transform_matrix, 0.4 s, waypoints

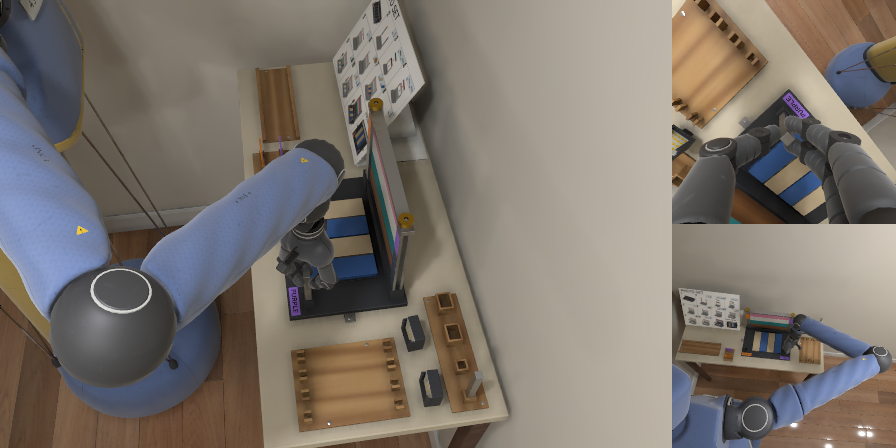R 546 -440 991, -2 3 -100, -63 77 4, 3, tips 0 -15 176, 15 10 178, -15 11 178. Base. Camera 455 -1075 2066, 13 57 -81, 97 -22 0
matrix: -0.774 -0.633 -0.024 0.546 -0.633 0.773 0.034 -0.440 -0.003 0.041 -0.999 0.991; gripper: 0.003; thumb: 0.000 -0.015 0.176; index: 0.015 0.010 0.178; middle: -0.015 0.011 0.178
base: 0.000 0.000 0.000

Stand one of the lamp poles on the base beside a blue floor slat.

matrix: -0.774 -0.633 -0.024 0.546 -0.633 0.773 0.034 -0.440 -0.003 0.042 -0.999 0.994; gripper: 0.020; thumb: 0.000 -0.026 0.176; index: 0.015 0.022 0.178; middle: -0.015 0.022 0.178
